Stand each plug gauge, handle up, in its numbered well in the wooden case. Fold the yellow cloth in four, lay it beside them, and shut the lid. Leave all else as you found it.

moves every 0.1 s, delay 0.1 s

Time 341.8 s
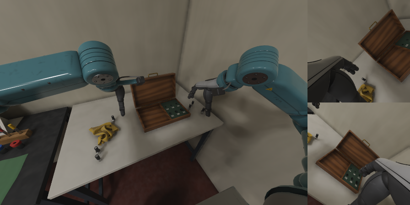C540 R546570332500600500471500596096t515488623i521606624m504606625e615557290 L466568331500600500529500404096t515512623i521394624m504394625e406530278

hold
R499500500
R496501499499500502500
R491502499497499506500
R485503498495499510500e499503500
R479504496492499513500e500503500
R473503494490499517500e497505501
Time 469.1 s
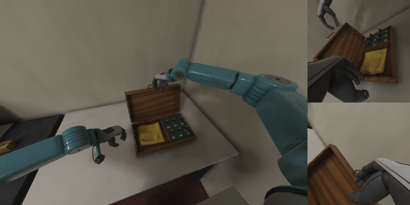C540 R505583385488598517447479582022t515528624i523565625m506565625e587545316 L454621318505600508451509413023t515472624i524434626m506434625e382569251

R486483540501522500500 L469500491499485501500
R487503537501515500500 L481501494500491501500
R491517528500508499500 L491501497500496500500
R495518518 L497500499500498500500
R498512509
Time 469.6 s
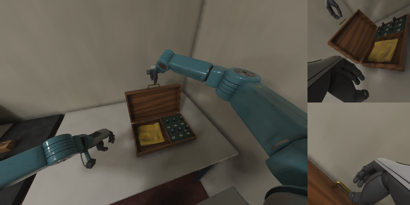C540 R500581403495598519473480594022t515528624i523565625m506565625e565542322 L442621315503600508468509406023t515472624i524434626m506434625e376569242

L501500500
hold
R500501500
hold
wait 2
R499508502
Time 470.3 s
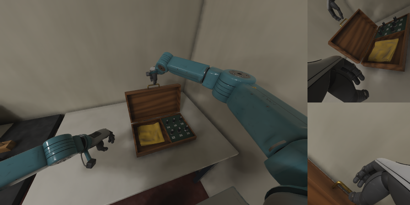C540 R500583405495598520473479594022t515528624i523565625m506565625e563543322 L442621315503600508468509406023t515472624i524434626m506434625e376569242

R499515503
R499519504
R499517504
R499511502
hold
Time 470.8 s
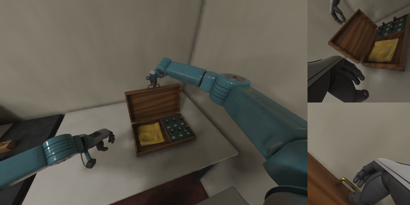C540 R499590406495598520473480594022t515528624i523565625m506565625e561547322 L442621315503600508468509406023t515472624i524434626m506434625e376569242

hold
R500501500
hold
Rt500504500i500496500m500496500
hold
Rt500504500i500496500m500495500
Rt500503500i500495500m500495500
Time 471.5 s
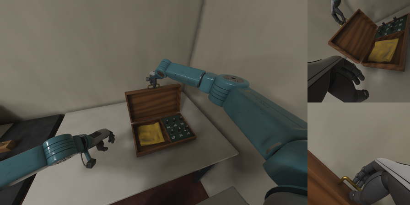C540 R499591406495598520473480594015t515532624i523562625m506562625e560547322 L442621315503600508468509406023t515472624i524434626m506434625e376569242

Rt500503500m500495500
R500500500t500503500i500495500m500495500
Rt500503500i500495500m500495500
Rt500503500i500495500m500495500
Rt500504500i500495500m500495500
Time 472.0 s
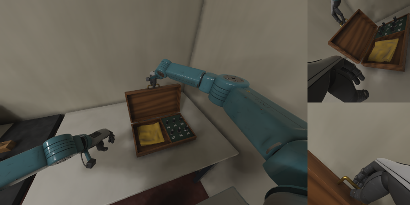C540 R499591406495598520473480594004t515536624i524556626m506555625e560547322 L442621315503600508468509406023t515472624i524434626m506434625e376569242

Rt500504500i500495500
R501500497501500501500t500501500i500498500m500499500
R503499491502500501500t500505498i499498498m500498498e515497499
R506497479504500501500t501511496i498493497m499495497
R511493465507500502500t502517493i498491496m499492496
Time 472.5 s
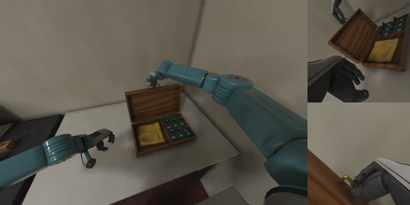C540 R500590403494597522473477594000t515540624i524552625m506550625e563547322 L442621315503600508468509406023t515472624i524434626m506434625e376569241

R515493454509500503500m499493496
R517495447510500503500t501515494i498491497m499493497
R517499444511499503500
R517504443511499503500m500494497e538510481
R517510443511500504500i497491496e533512480
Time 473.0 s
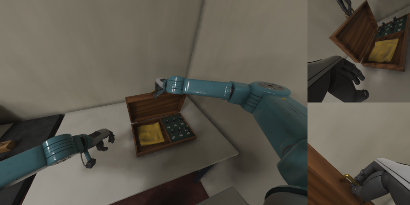C540 R507588379489591540474459587000t516543623i524551625m505547624e587550315 L442621315503600508468509406023t515472624i524434626m506434625e376569242

R517516444511500504500m500494497e528516480
R516521446511500503500t501515494e523520480 Le499497502
R515526449511500503500e518523481
R514530452511500503500e513526481
R514535454511500503500e509528481
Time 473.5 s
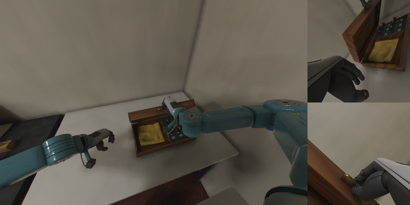C540 R516600348483579559478438576000t516543623i524550625m505546623e602563302 L442621315503600508468509406023t515472624i524434626m506434625e376568242

R513538458512500503500e504531482
R511542462512500503500e499533483
R510545466511499503500e494533484
R508545471511499503500e490531486
R506542477510500503500e487529488
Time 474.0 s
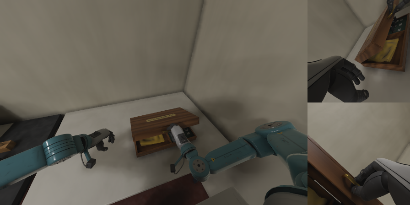C540 R521620331479566573482425563000t516543623i524550625m505546623e602576295 L442621315503600508468509406023t515472624i524434626m506434625e376568242

R505537482508500503500e486526489
R503532487507500502500
R502526490506500501500
R502522493504500501500
R501518495503500501500
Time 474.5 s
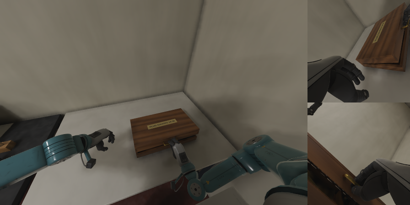C540 R523638324477554581485416552000t516543623i524550625m505546624e595589289 L442621315503600508468509406023t515472624i524434626m506434625e376568242

R500515496503500501500
R500512497502500500500
R500508497501500500500
R500503498
hold
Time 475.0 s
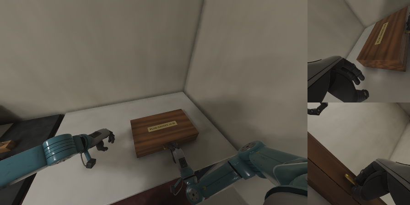C540 R523645323476550583486413548000t516543623i524550625m505546624e591595286 L442621315503600508468509406023t515472624i524434626m506434625e376568242

hold
R500499500t501508497i499495498m500497498
Rt500499500i500499500m500499500
Ri500501500m500501500
Rt500498500i500501500m500502500
Rt500498500i500503500m500502500
Rt500497500i500503500m500503500
Rt499491501i500510500m500512501
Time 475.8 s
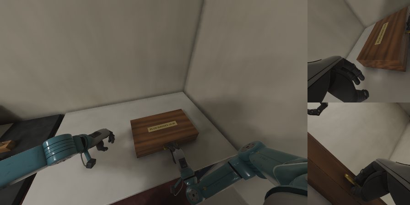C540 R523645322475550583486414548000t517541623i524553626m506549624e591595286 L442621315503600508468509406023t515472624i524434626m506434625e376568242

Rt499487501i499511500m500518500
Rt499490501i500510500m500514501
Ri500509500m501507500
Ri501508500m501504501
Rt500499500i501508501m501504502
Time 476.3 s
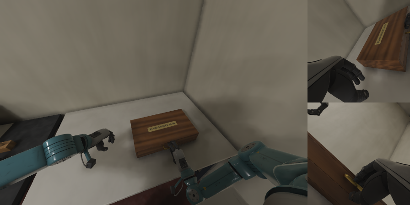C540 R523645322476550583486414548020t515528624i523562625m506564624e591595286 L442621315503600508468509406023t515472624i524434626m506434625e376568242

Rm501505502
Ri501507502
Rm501505502
hold
Ri501506502m500505501
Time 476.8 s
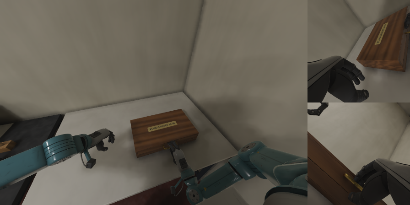C540 R524645322476551583486414549023t515528624i524566625m507566625e591595286 L442621315503600508468509406023t515472624i524434626m506434625e376568242

hold
R499498501
R501496496
R503494490m500502501e503498500
R505491484i500501500m500498500e506498497
R505487483i499497499m500497499e512498491
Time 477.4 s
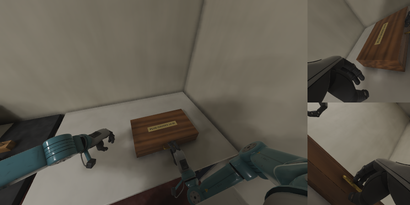C540 R524643319476550583486414548028t515527624i525571627m507570626e593594285 L442621315503600508468509406023t515472624i524434626m506434625e376568242

R506482483i499496499m500497499e515496490
R505476484i500496499e517493490
R505470485e519491489
R504471488i500499500
R503479491
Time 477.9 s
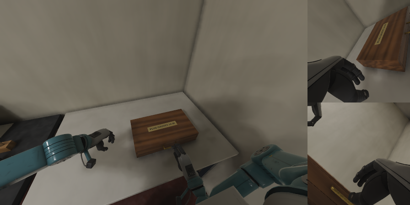C540 R527633311476551583486414549025t515527624i524567625m507567625e600592281 L442621315503600508468509406023t515472624i524434626m506434625e376568242

R501488495
hold
hold
hold
hold
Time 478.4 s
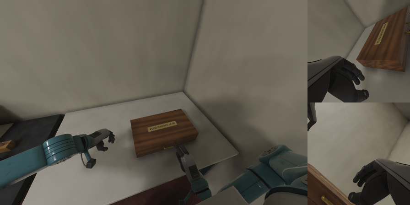C540 R528626308476550583486414549024t515527624i524567626m507567625e603590280 L442621315503600508468509406023t515472624i524434626m506434625e376568242

hold
hold
hold
hold
hold
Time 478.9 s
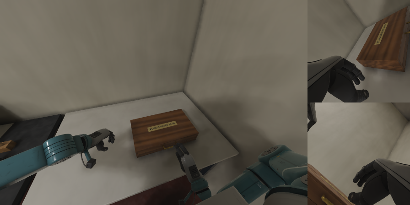C540 R528626309476550583486414548024t515527624i524567626m507567625e603590280 L442621315503600508468509406023t515472624i524434626m506434625e376568242

hold
hold
hold
hold
hold
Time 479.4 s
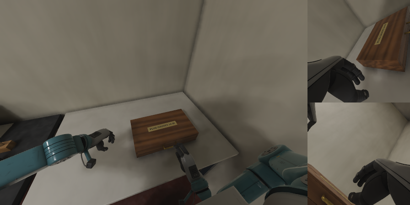C540 R528627309476550583486414548024t515527624i524567626m507567625e603590280 L442621315503600508468509406023t515472624i524434626m506434625e376568242

done
